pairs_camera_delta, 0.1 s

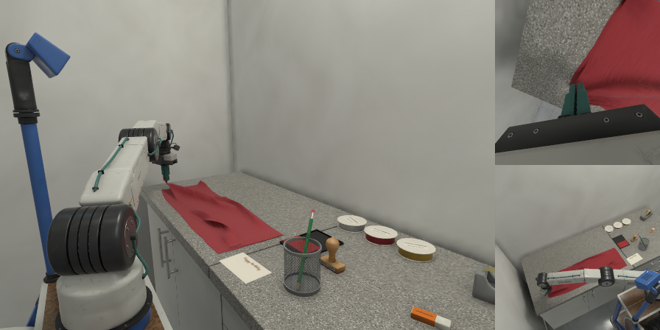R -391 62 1443, 2 96 27, 94 7 -33, 2. Camera 402, -3 -98 -20

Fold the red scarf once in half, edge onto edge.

position x=-1 y=+0 z=+0 rotation rx=+0.0 ry=+0.0 rz=+0.1 grip=-2
